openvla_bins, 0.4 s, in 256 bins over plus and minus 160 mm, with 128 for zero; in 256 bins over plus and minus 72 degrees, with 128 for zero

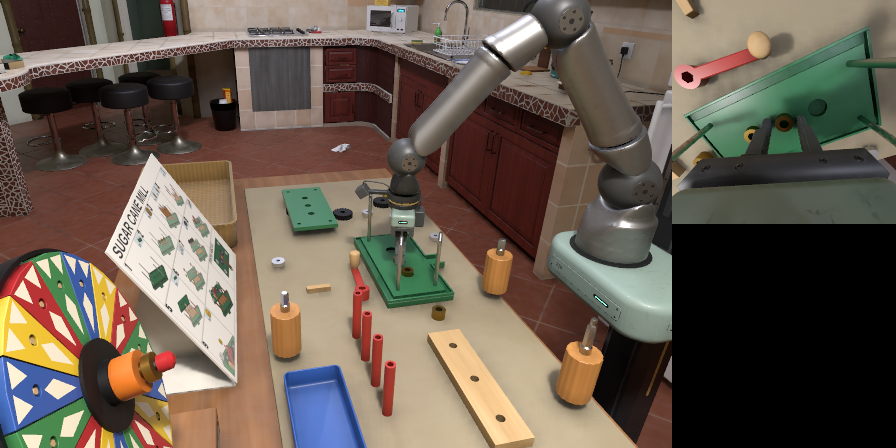R 140 67 1079, 0 89 45, 11 -44 89, 36. Base. Camera 592, 1 -90 -45

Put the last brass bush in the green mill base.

128 99 113 128 122 125 84 128 128 128
